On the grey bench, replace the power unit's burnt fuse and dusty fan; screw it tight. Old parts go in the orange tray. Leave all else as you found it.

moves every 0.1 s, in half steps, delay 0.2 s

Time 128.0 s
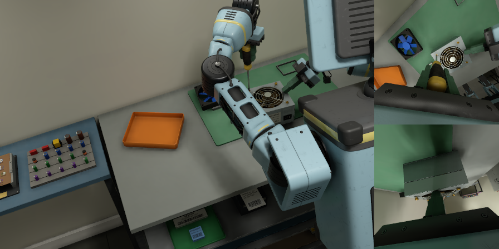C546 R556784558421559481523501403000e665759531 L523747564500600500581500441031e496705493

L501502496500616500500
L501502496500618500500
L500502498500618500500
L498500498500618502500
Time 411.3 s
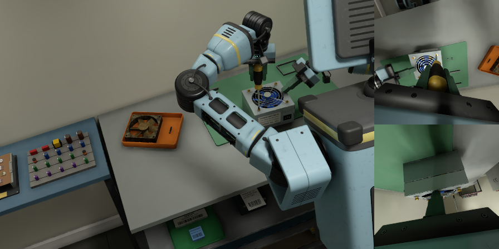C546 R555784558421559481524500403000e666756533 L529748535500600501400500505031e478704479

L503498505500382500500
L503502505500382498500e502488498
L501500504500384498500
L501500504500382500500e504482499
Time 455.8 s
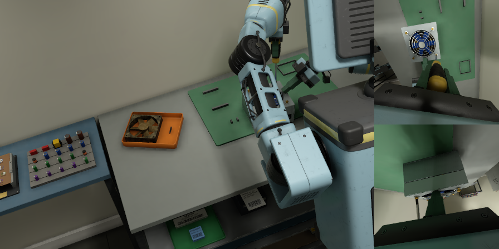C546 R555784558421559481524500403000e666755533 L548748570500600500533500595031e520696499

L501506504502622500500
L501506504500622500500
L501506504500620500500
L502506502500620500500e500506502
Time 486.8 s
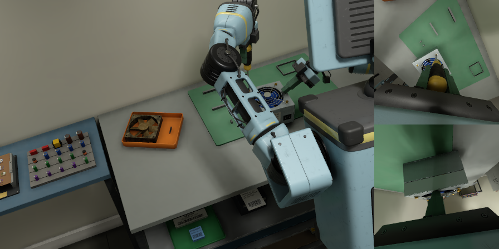C546 R555784558421559481524500403000e666754533 L521748564500600500557500582031e499693491

L503508505500620500500e498508502
L504508503500620500500
L502508502500620500500
L502508500500620500500
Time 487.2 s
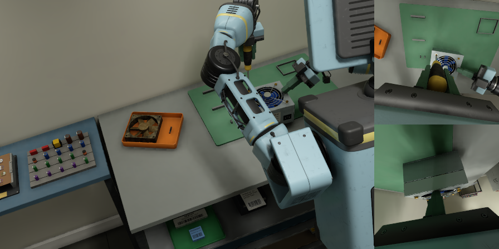C546 R555784558421559481524500403000e666754533 L522748564499600500600501497031e499696492

L502508500502620500500
L500508498502620500500
L498508500500620498500
L498506500500620500500e494506499
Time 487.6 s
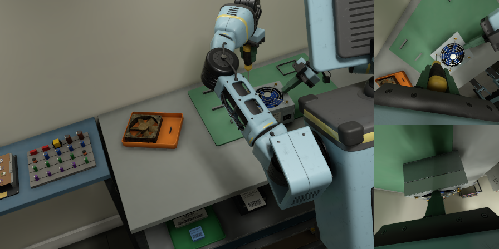C546 R555784558421559481524500403000e666754533 L523748564499600500569501428031e498698492

L498506498500620500500
L498506498502620500500
L496506497500620500500
L496506499500620500500
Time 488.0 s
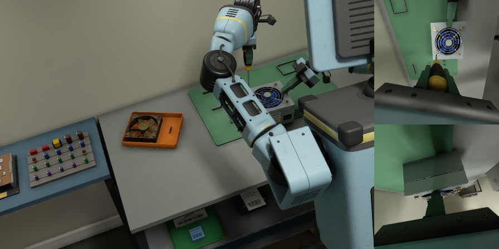C546 R555784558421559481524500403000e666755533 L523748563500600500478500403031e496700491

L494506499500618500500
L494506499500612500500e494508499
L496506501500572500500
hold
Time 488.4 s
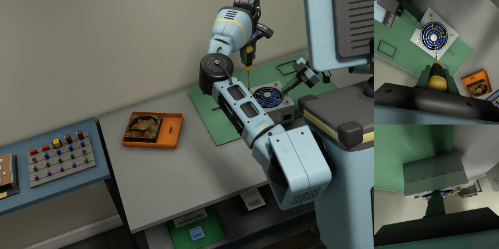C546 R555784558421559481524500403000e666755533 L523748562500600500416500446031e495702491

hold
hold
L500500502500502500500
L500496502500494500500
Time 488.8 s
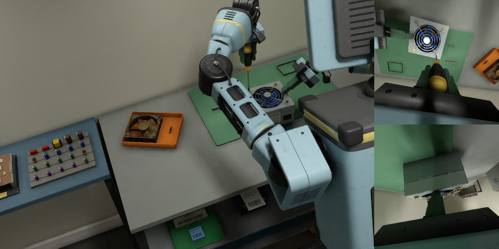C546 R555784558421559481524500403000e666755533 L522748562500600500403500474031e494702491

L502494502500452500500
L504496503500408500500
L503500505500388500500e506490501
L503502507498384500500
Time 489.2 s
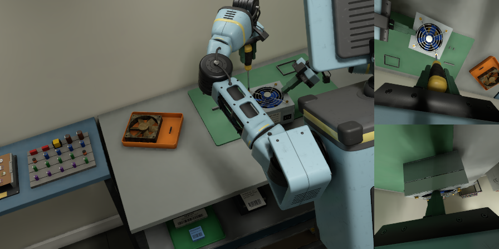C546 R555784558421559481524500403000e666755533 L523747562500600500413500451031e495702491

L501500506498382498500
L499500506500380498500
L499500506500382500500e505486497
L499500506500382500500
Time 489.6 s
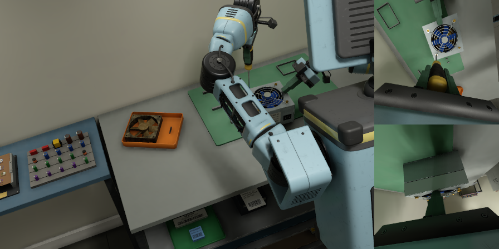C546 R555784558421559481524500403000e666754533 L523747563500600500492500400031e496700491

L499500506498384500500
L497500506498382500500
L495500505500382500500
L495500503500382500500
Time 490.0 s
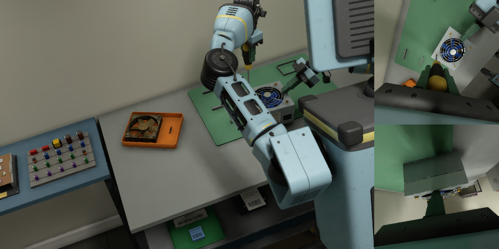C546 R555784558421559481524500403000e666755533 L523747564500600500564500423031e498698492

L496502501498382500500e504488499
L496502501498382500500
L496500501500382500500
L494502501500384500500
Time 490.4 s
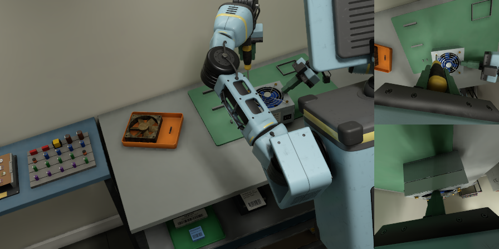C546 R555784558422559481524500403000e666754533 L522747564500600500600500502031e498696491

L494500499500382500500e505482497
L496500499498382500500
L498500498500382502500
L498500498500384502500
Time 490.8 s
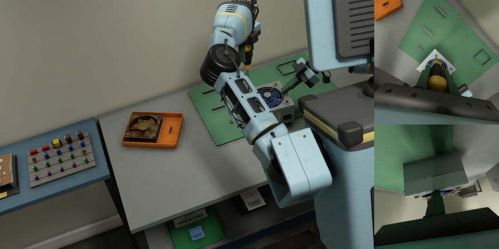C546 R555784558421559481524500403000e666754533 L521747564500600500562500578031e499693490

L499500496500382500500
L499502496500390498500
L498506500500432500500
L500510502498484500500
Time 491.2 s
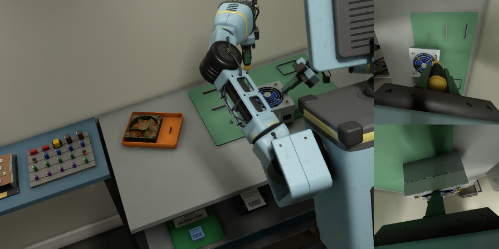C546 R555784558421559481524500403000e666755533 L521747563500600501471499596031e499690489

L499510504500544500500
L499506506502592500500
L499506508500616500500e497516504
L499506508500620500500e501512506
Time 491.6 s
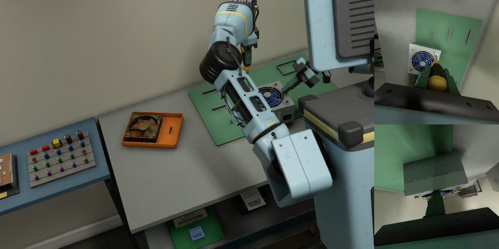C546 R555784558421559481524500403000e666755533 L521748563500600500494500600031e499691490

L501506506502620500500
L503506507502620500500
L503506505502620500500
L503506505502618500500
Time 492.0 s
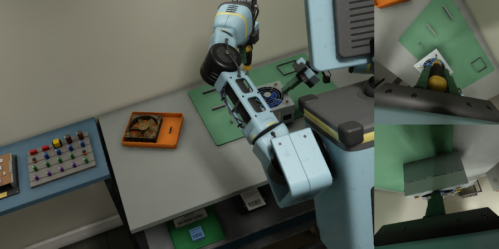C546 R555784558421559481524500403000e666754533 L521748564500600500566500575031e499693490

L503506505502620500500
L504506503500620500500
L502506502500620500500
L502506500502620500500e494506501
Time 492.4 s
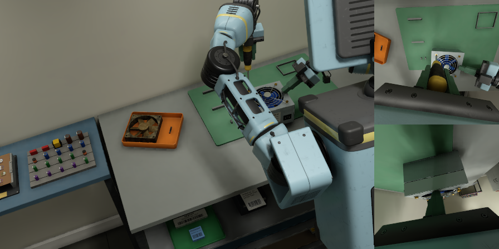C546 R555784558421559481524500403000e666754533 L522748564499600500600501497031e499696491

L502506500502622500500
L500506498502620500500
L500506500500618500500
L498506500500620500500
